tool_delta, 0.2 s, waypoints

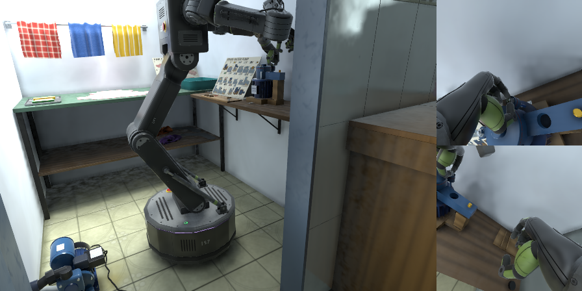R 322 -9 1332, 1 100 0, 87 0 50, 23, tips 17 21 106, 17 73 107, 6 44 74, -10 40 66, -21 39 60. L 321 61 1622, -1 100 1, -73 0 -68, 2, tips 18 -34 106, 18 -58 108, 7 -44 67, -10 -40 59, -21 -39 54. Base. Camera 1027, -1 32 95, 100 3 0

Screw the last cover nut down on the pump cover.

R500500500500500500501t500500500i500501500m500500500r500500500l500500500 L500499500501501554498t501492496i501506496m500500497r500499498l500499498 B500500500
